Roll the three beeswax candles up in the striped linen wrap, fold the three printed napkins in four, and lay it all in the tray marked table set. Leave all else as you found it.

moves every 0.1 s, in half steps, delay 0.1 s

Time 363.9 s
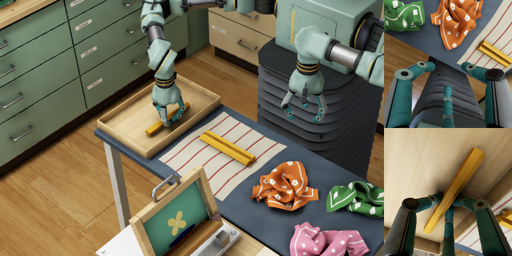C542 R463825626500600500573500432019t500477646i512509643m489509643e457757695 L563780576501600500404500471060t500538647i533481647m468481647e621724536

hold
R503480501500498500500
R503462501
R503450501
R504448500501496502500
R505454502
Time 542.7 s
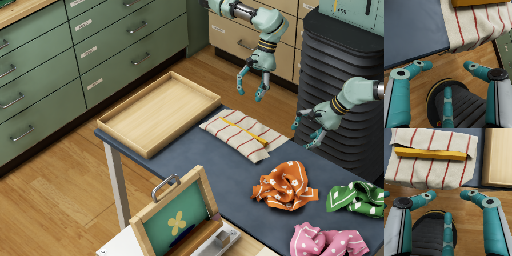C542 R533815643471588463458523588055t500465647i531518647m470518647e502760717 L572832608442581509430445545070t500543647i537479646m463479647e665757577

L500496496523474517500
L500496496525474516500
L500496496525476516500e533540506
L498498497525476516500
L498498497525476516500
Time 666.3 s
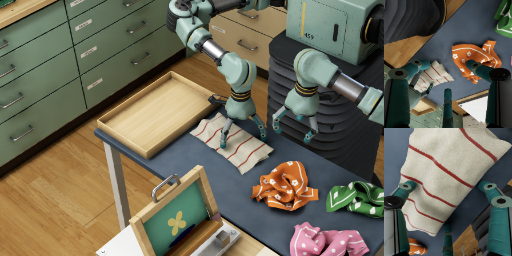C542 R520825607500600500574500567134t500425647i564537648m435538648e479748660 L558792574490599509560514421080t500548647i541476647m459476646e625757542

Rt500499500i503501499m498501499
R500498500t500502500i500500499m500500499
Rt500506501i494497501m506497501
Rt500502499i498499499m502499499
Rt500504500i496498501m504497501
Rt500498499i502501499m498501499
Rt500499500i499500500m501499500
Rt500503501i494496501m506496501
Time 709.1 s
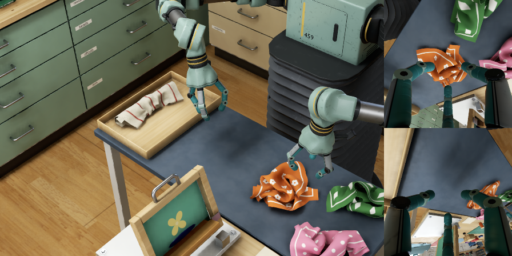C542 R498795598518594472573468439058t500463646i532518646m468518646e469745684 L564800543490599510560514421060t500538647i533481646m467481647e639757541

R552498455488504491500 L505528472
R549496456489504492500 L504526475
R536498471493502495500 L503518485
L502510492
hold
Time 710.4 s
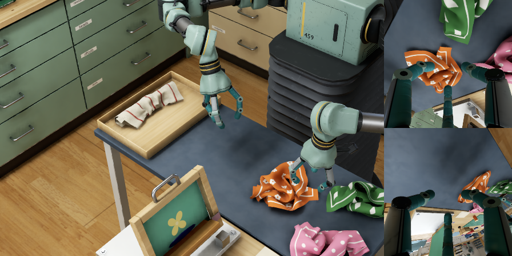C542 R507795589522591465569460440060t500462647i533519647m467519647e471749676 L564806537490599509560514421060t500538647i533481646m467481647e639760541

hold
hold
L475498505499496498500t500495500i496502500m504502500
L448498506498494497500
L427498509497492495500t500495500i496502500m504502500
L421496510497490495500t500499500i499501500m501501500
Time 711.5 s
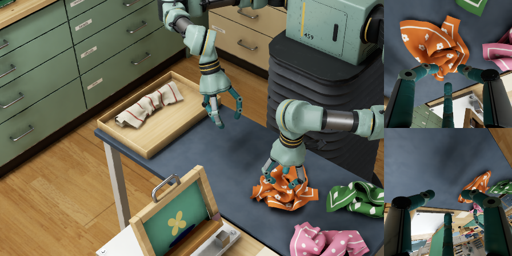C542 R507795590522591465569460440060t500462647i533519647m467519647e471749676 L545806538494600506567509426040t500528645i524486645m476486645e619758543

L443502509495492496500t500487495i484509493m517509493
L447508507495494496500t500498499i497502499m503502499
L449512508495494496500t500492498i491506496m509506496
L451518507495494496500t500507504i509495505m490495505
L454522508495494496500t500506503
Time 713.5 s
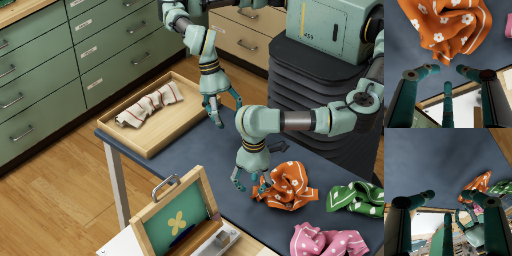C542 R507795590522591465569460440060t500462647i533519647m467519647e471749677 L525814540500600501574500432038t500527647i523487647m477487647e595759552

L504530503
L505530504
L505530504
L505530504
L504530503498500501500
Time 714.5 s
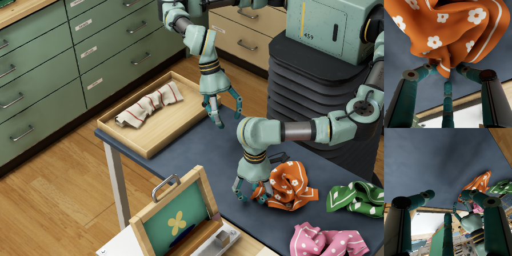C542 R507795590522591465569460440060t500462647i533519647m467519647e471749676 L526824540500600500574500432038t500527647i523487647m477487647e596766552

Lt500499500i499500500m501500500
Lt500496499i494503498m505503498
Lt500496500i497502500m503502500
Lt500497499i496502499m504502499
Lt500492497i491506496m510506496
Lt500498499i497502499m503502499
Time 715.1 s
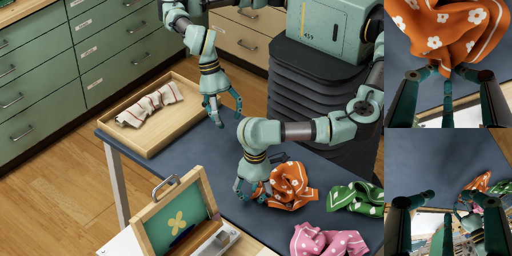C542 R507795590522591465569460440060t500462647i533519647m467519647e471749676 L526824540500600500574500432029t500523646i519489646m481489646e596766552

Lt500494498i492505497m508504497
Lt500491497i489506495m510506495
Lt500489496i488507494m512507494
Lt500490496i489506494m511506494
Lt500493498i492504496m508504496
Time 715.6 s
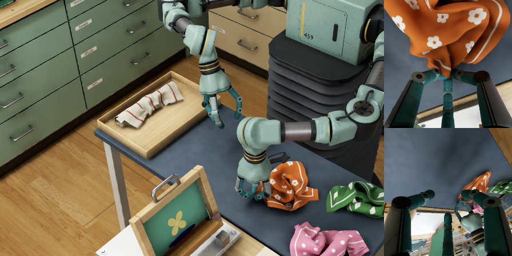C542 R507795590522591465569460440060t500462647i533519647m467519647e471749676 L526824540500600500574500432002t500511642i506497641m493496640e596766552

Li492504496m508504496
Lt500493498i492505496
Lt500492497i491506495m508505496
Lt500492496i490506494m509506495
Lt500491495i489507493m510506494
hold
hold
Lm510506494
hold
Lt500490495
hold
hold
Li488507493m511507493
hold
hold
Lt500489495i488507492
hold
Lt500489494
Lt500489494i487508491m512507492
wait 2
L500484504
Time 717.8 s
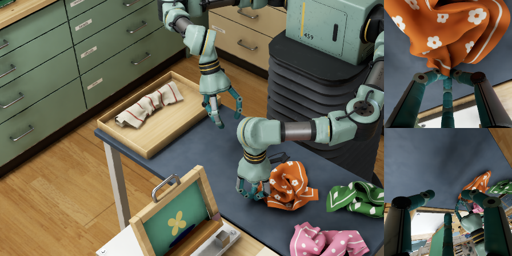C542 R507795590522591465569460440060t500462647i533519647m467519647e471749676 L526824540500600500574500432000t500510644i505496643m495496642e596766552

L500470509
L501458513
L500454516
L499452514
L499452514502500499500
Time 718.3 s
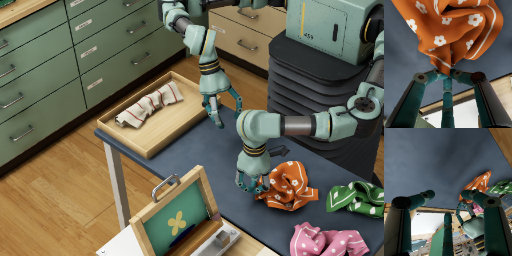C542 R507795590522591465569460440060t500462647i533519647m467519647e471749676 L526818542500600500574500432000t500510644i505496643m495496642e596763552

L499452514
L501454513e487482505
L501466511
hold
hold
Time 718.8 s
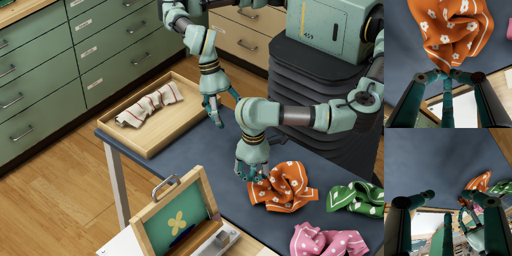C542 R507795590522591465569460440060t500462647i533519647m467519647e471749676 L525810544500600500574500433000t500510644i505496643m495496642e595758552

hold
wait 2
R499498510496500497500 L508474509502500503500
R496498521493500495500 L514452517505500509500
R492498527491500491500 L518434524507500512500
R494496531491500491500 L520430528509500516500
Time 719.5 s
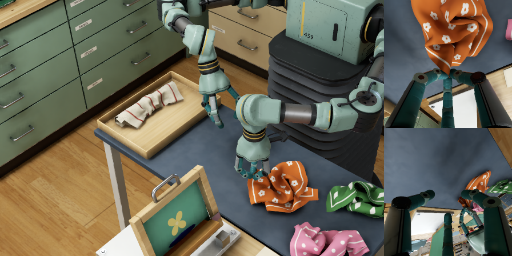C542 R507795591523590464569458440060t500462647i533519647m467519647e471750678 L526807545499600501574502432000t500510644i505496643m495496642e597757551

R492496530491500491500 L518430529511500515500
R493498529489500492500 L517430527511500515500
R492500527489500492500 L516430528511500515500
R492498527489500492500 L516430528509500516500
R492498527491500491500 L513430527509500516500
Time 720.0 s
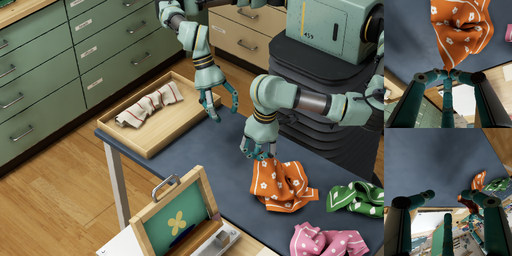C542 R505795596528586457566450444060t500462647i533519647m467519647e468754688 L529794551488599507573514433000t500510644i505496643m495496642e604753548

R492498527491498491500 L513432527511500515500
R492498527491498491500 L510432526511500515500
R491498525491500491500 L508432527511500515500
R491498525491500491500 L507430526511500515500
R491498525491500491500 L507430526511500515500
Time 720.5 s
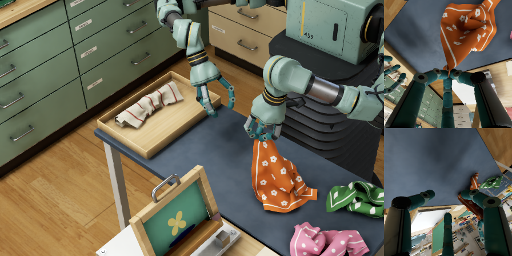C542 R503795601533581452563443448060t500462647i533519647m467519647e467758697 L530780556478597514571526434000t500510644i505496643m495496642e608750546

R492498527491498491500 L506432527511500515500
R492498527491498491500 L504432528511500515500
R491498525491500491500 L502434529512500516500
R493500525491500491500 L501434530512500516500
R494498522490500490500 L500436528510500517500
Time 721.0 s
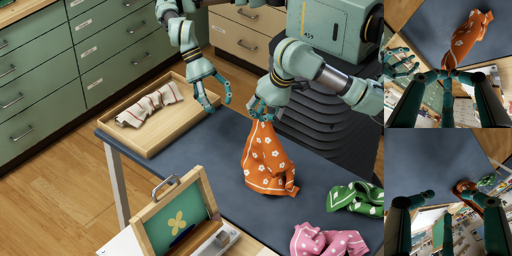C542 R501795606538576447560436452060t500462647i533519647m467519647e467762706 L530767562468592520568538437000t500510644i505497643m495496642e610747546

R494498522491498491500 L498438529509500516500
R496498521492498491500 L497442527509502516500
R496498518491498491500 L495446528511502515500
R497498515491500491500 L494448526511500515500
R499500514492500493500 L493452529510500513500
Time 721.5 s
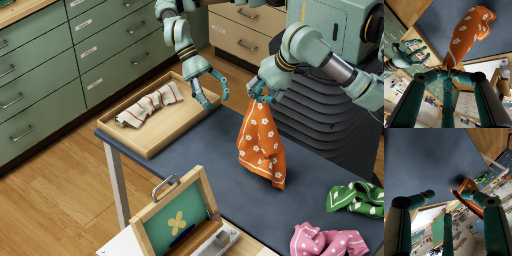C542 R500795610544570443556429456060t500462647i533519647m467519647e467765713 L529755567458587526563549439000t500510644i505497643m495496642e610745546

R501498513492500493500 L492454527509500511500
R502498512492500493500 L492456527507500512500
R501498511492500493500 L491458528507500512500
R501498511493500495500 L489460529507500512500
R501498511493500495500 L487462530508500509500
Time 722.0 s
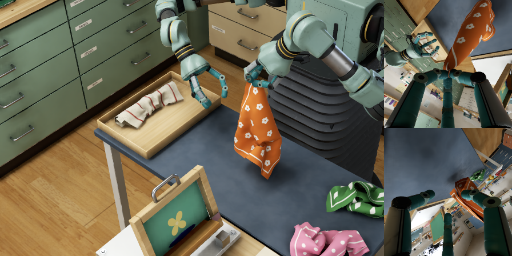C542 R499795612547564439552424461060t500462647i533519647m467519647e468767718 L527746573451581531558557442000t500510644i505497643m495496642e607744547

R503498510493500495500 L486464528508500509500e472502511
R504498507492500493500e502504512 L484466529506500510500
R504498507492500493500e502504512 L485468527506500510500
Re502506508 L490478519505500509500
L495486512
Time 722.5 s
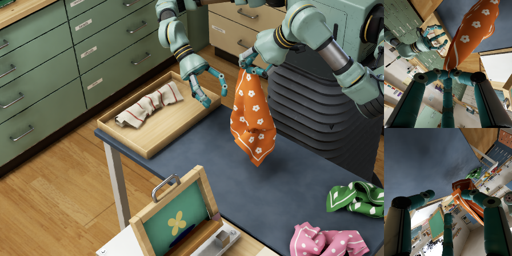C542 R499795614549558436548420465060t500462647i533519647m467519647e469769722 L523739578445576535554564445000t500510644i505497643m495496642e603744549

hold
hold
hold
hold
hold
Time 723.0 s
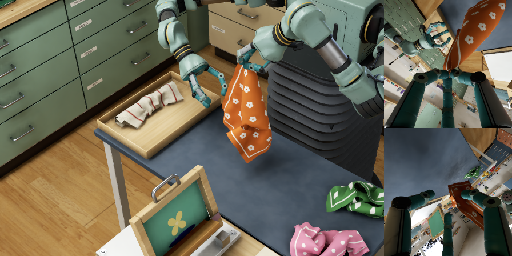C542 R499795614550557435548419466060t500462647i533519647m467519647e469769723 L522737580443574536552566446000t500510644i505497643m495496642e602745549

R504496500
R506496499
hold
hold
hold
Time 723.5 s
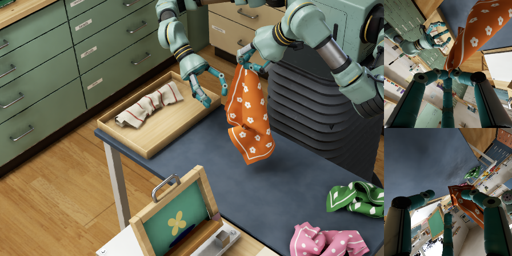C542 R499795614550557435548419466060t500462647i533519647m467519647e469769723 L522737580444574536552566446000t500510644i505497643m495496642e602745549

hold
hold
hold
hold
hold
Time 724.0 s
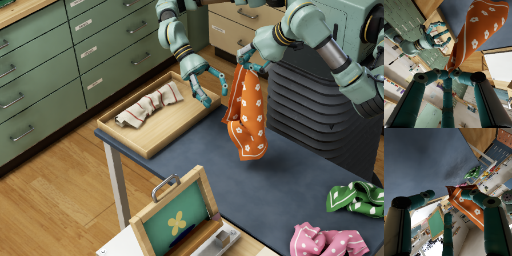C542 R500795614550557435548419466060t500462647i533519647m467519647e469769722 L522737580444574536552566446000t500510644i505497643m495496642e602745549

hold
hold
hold
hold
hold
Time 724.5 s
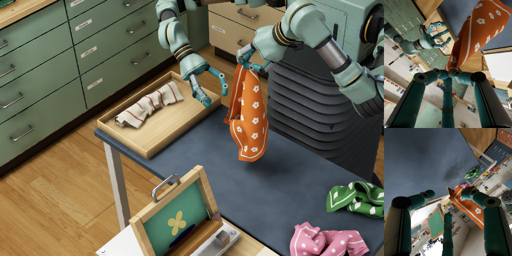C542 R500795614550557435548419466060t500462647i533519647m467519647e469769722 L522737580444574536552566446000t500510644i505497643m495496642e602745549

hold
hold
hold
hold
hold
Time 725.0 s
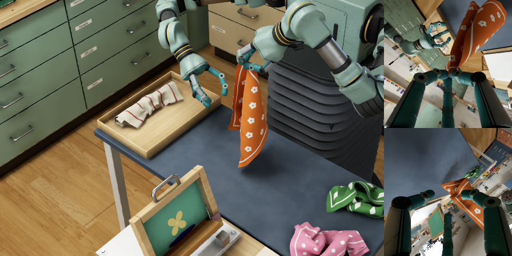C542 R500795614550557435548419466060t500462647i533519647m467519647e469769722 L522737580443574536552566446000t500510644i505497643m495496642e602745549

hold
hold
hold
hold
hold
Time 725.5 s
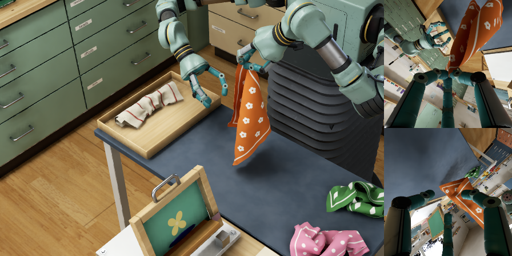C542 R500795614550557435548419466060t500462647i533519647m467519647e469769723 L522737580444574536552566446000t500510644i505497643m495496642e602745549

hold
hold
hold
hold
hold
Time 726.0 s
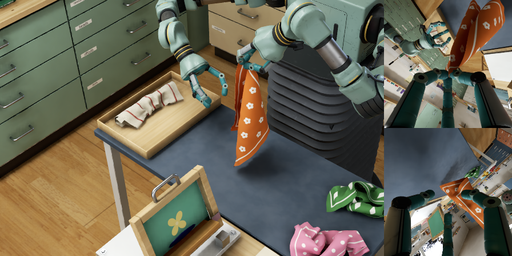C542 R500795614550557435548419466060t500462647i533519647m467519647e469769723 L522737580444574536552566446000t500510644i505497643m495496642e602745549

hold
hold
hold
hold
hold
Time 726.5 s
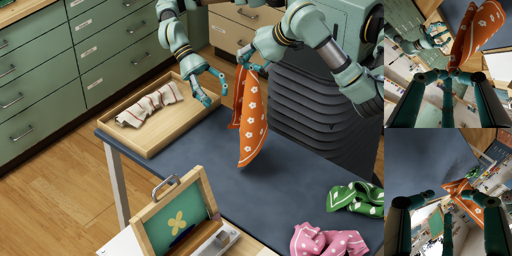C542 R500795614550557435548419466060t500462647i533519647m467519647e469769723 L522737580444574536552566446000t500510644i505497643m495496642e602745549

hold
hold
hold
hold
hold
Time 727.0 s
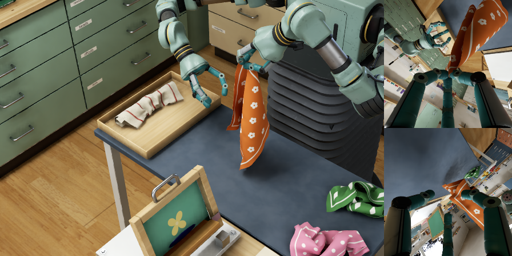C542 R500795614550557435548419466060t500462647i533519647m467519647e469769723 L522737580444574536552566446000t500510644i505497643m495496642e602745549

hold
hold
hold
hold
hold
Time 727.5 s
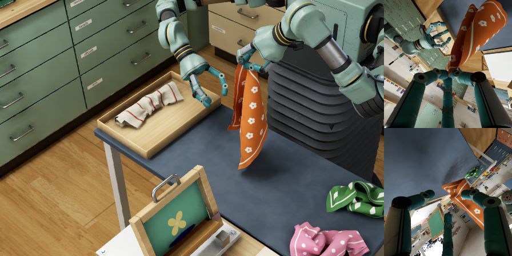C542 R500795614550557435548419466060t500462647i533519647m467519647e469769723 L522737580444574536552566446000t500510644i505497643m495496642e602745549

hold
hold
hold
hold
hold
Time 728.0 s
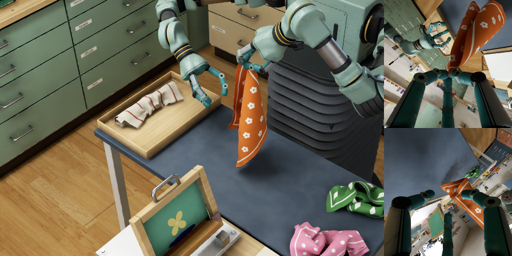C542 R500795614550557435548419466060t500462647i533519647m467519647e469769723 L522737580444574536552566446000t500510644i505497643m495496642e602745549

hold
hold
hold
hold
hold
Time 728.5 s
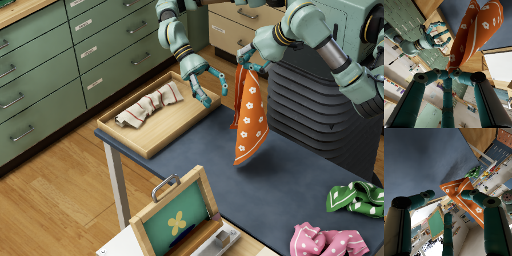C542 R500795614550557435548419466060t500462647i533519647m467519647e469769723 L522737580444574536552566446000t500510644i505497643m495496642e602745549

hold
hold
hold
hold
hold
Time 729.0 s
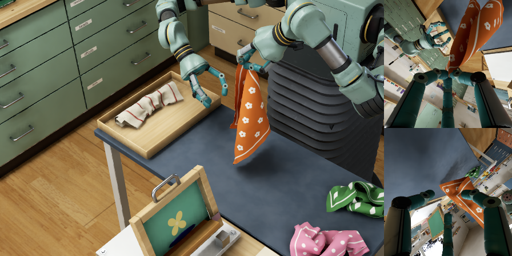C542 R500795614550557435548419466060t500462647i533519647m467519647e469769723 L522737580444574536552566446000t500510644i505497643m495496642e602745549

hold
hold
hold
hold
hold
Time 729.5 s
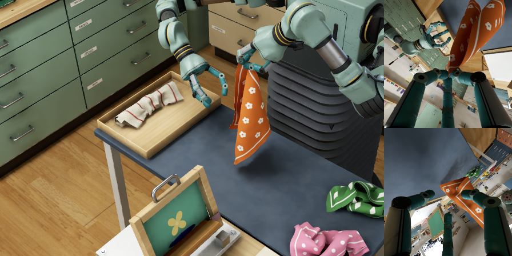C542 R500795614550557435548419466060t500462647i533519647m467519647e469769723 L522737580444574536552566446000t500510644i505497643m495496642e602745549

hold
hold
hold
hold
hold
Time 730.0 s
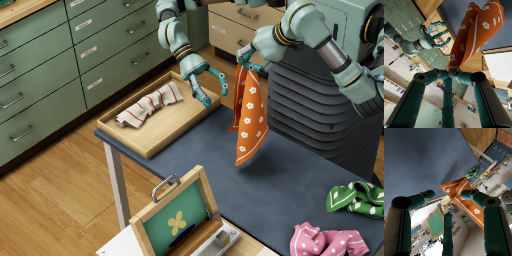C542 R500795614550557435548419466060t500462647i533519647m467519647e469769723 L522737580444574536552566446000t500510644i505497643m495496642e602745549

hold
hold
hold
hold
hold
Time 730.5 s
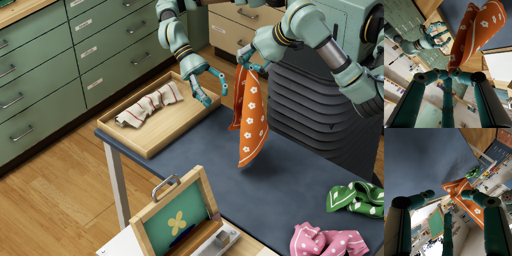C542 R500795614550557435548419466060t500462647i533519647m467519647e469769723 L522737580444574536552566446000t500510644i505497643m495496642e602745549

hold
hold
hold
hold
hold
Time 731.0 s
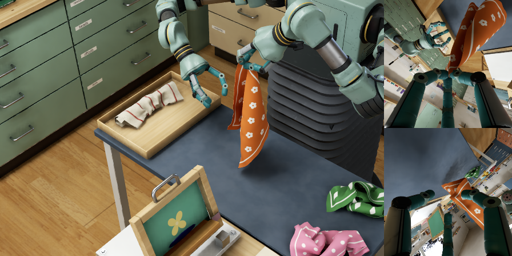C542 R500795614550557435548419466060t500462647i533519647m467519647e469769723 L522737580444574536552566446000t500510644i505497643m495496642e602745549

hold
hold
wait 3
R504498500498498501500t500502500i498499500m501499500
R503498498493494504500t500504499i495497499m504498499 L505498502500504500500
R501498497486488508500t500502500i499499500m502499500 L506498503500508500500
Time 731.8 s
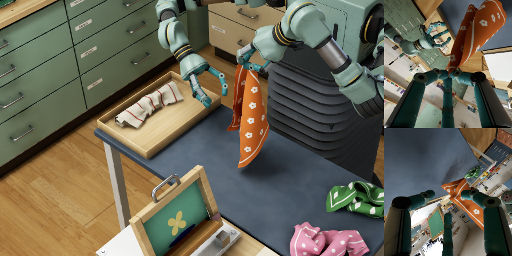C542 R500795614550557435548419466059t500463647i532518647m468519647e469769723 L522737580444574536552566446000t500510644i505497643m495496642e602745549

R501498497482482513500 L508498502500510500500
R501498497480480513500t500499500i501501500 L509496504500512500500
R501498497479478512500 L509496504500512500500
R501498497479480512500 L509496504500512500500
R503498496479480512500 L507498505500512500500
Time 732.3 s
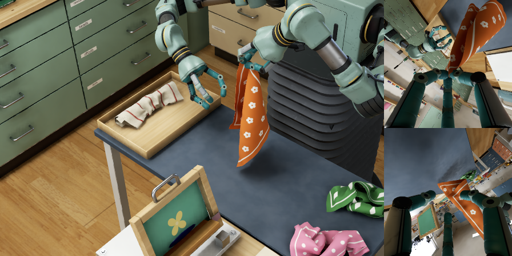C542 R499795613554552435557420483056t500464647i531518647m469518647e470771722 L523737581446575540548566442000t500510644i505497643m495496642e602744549

R503498496479480512500 L507498505500514500500
R503498498479478512500 L507498505500514500500
R503498498479478512500 L507498505500514500500
R504498495480478513500 L507498505500512500500
R504498495479480512500 L507498505500512500500
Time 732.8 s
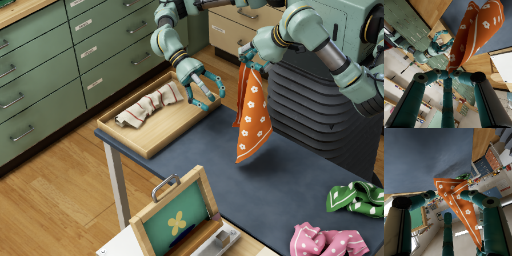C542 R499795613560547436564424504056t500464647i531518647m469518647e470774721 L524737582451575544543566438000t500510644i505497643m495496642e601744549

R504498495477480513500 L509496504500512500500
R504498495477480513500 L509496504500512500500
R505498497479480512500 L508496507500512500500
R504498495480480513500 L507498505500512500500
R505498497480478513500 L507498505501514502500
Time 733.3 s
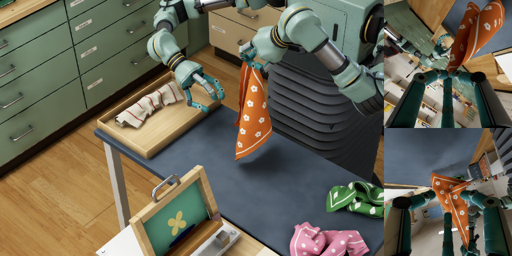C542 R500795612565543438568431524056t500464647i531518647m469518647e470777719 L525737583454575548538565435000t500510644i505497643m495496642e601743549

R504496495479478512500t500503500i498498500m502499500 L507498505501514502500
R507498496476480511500i495497499m505497499 L507498505500512500500
R507498496475482512500i498499500m502499500 L507498505500512500500
R509500495474482510500t500503499i496498499m505497499 L508498507500512500500
R509500495474482510500t500501500i501500500m499501500 L508498507500512500500
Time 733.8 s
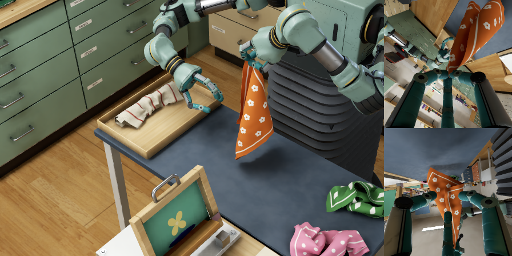C542 R501795611570539441569443544049t500467647i528516646m472516647e471779715 L526737583459575552532566432000t500510644i505497643m495496642e601742550

R509500492474482510500m499501500 L508498507500512500500
R511500491474482510500 L508498507500512500500
R511500491474484510500 L508498507500512500500
R511502491474482510500 L510498506500512500500
R513502490474482510500 L510496506500512500500
